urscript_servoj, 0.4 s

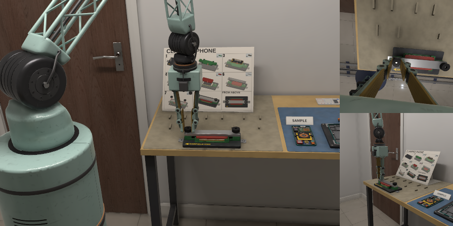R joints 37 45 128 -1 6 146, 501 -358 70, 0 0 -100, -5 -100 0, 30. Torso joints 220. Base. Camera -931 -530 801, 89 15 -42, 14 -99 -6
servoj([0.6490, 0.7920, 2.2376, -0.0134, 0.1115, 2.5553])
rq_move(212)
set_torso([0.220])
set_base([0.000, 0.000, 0.0000])

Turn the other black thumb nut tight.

servoj([0.6490, 0.7920, 2.2372, -0.0105, 0.1122, 2.6747])
rq_move(224)
